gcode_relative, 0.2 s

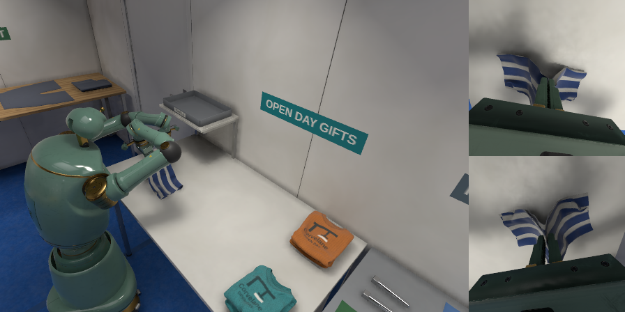R 423 -34 151, 18 0 -98, 1 100 0, 8. L 527 -33 145, 1 0 -100, 0 -100 0, 2. Base. Camera -31 -1174 997, 56 60 -56, 76 -65 5

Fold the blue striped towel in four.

T1 G91 G1 X-0.1 Y-11.1 Z26.3 A-0.6 B0.0 C-0.4 S7.5
T2 G91 G1 X-0.7 Y-11.5 Z25.3 A-0.6 B0.1 C-0.4 S5.6
